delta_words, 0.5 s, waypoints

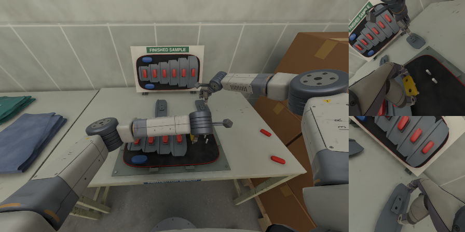R 193 465 630, 1 100 1, -11 -1 99, 72, tips 15 3 125, 24 90 125, 6 91 125, -10 40 66, -21 39 60. L 94 464 350, 0 100 0, 4 0 -100, 55, tips 15 -11 124, 24 -81 125, 7 -81 125, -11 -42 56, -22 -42 51. Base. Head -4 44. Camera 538, 0 69 72, 100 0 0

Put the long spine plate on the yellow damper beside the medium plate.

R right 0 close 1t500500500i500500500m500500500r500500500l500500500 L down 13 away 1 ccw 1 close 15t502484499i499508500m500507499r500500500l501501501 B500500500 E501500
